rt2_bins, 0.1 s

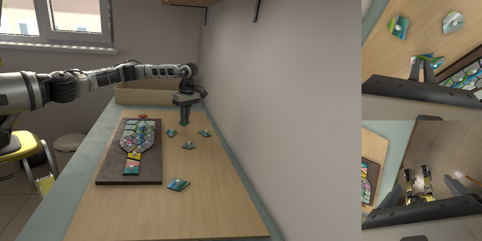R 320 -118 331, 0 0 -100, 0 -100 0, 110. L 287 621 76, 0 1 -100, -12 -99 -1, 11. Base. Camera 856 -6 431, -63 67 -39, 70 71 7

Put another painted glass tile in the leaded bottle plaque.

0 128 128 128 128 128 128 0 118 124 129 127 128 93 255 128 128 128
